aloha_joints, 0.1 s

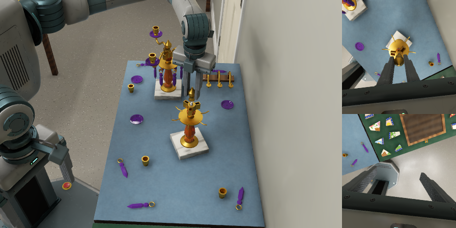R joints 110 47 -88 122 -70 96 -103, 478 -211 1179, 0 0 -100, 0 -100 0, 128. L joints 84 68 -82 117 89 -93 142, 512 393 1024, 0 0 -100, 100 6 0, 27. Torso joints 768. Base. Camera 893 -414 1821, -35 61 -71, 87 50 0
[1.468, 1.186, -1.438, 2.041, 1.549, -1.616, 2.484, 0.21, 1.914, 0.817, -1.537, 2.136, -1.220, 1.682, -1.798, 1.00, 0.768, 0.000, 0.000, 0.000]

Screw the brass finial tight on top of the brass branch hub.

[1.465, 1.186, -1.439, 2.042, 1.547, -1.614, 2.489, 0.15, 1.914, 0.817, -1.537, 2.136, -1.220, 1.681, -1.798, 1.00, 0.768, 0.000, 0.000, 0.000]
